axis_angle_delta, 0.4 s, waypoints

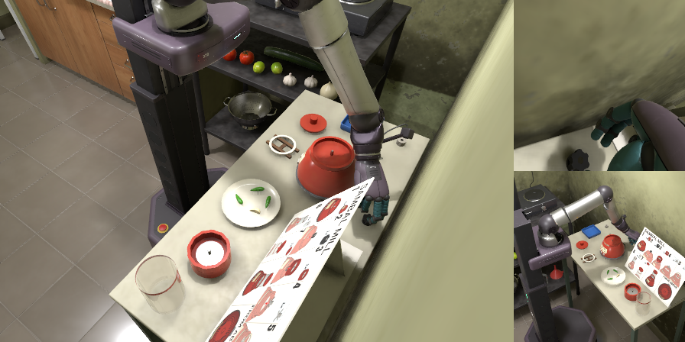R 653 7 52, 7 -7 -99, 70 -70 10, 36, tips 15 22 124, 23 73 125, 6 73 125, -10 40 66, -21 39 59. Base. Camera 738 -569 803, -40 51 -77, 79 62 0

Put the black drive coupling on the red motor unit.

position: 0.5 -0.1 -3.4; rotation: 0.37 -0.93 0.01 0.1; gripper: 3.8; thumb: 0.0 -0.2 0.0; index: 0.1 -0.1 0.0; middle: 0.0 0.1 0.0; ring: 0.0 0.0 0.1; little: 0.0 0.0 0.1
base: 0.0 0.0 0.0
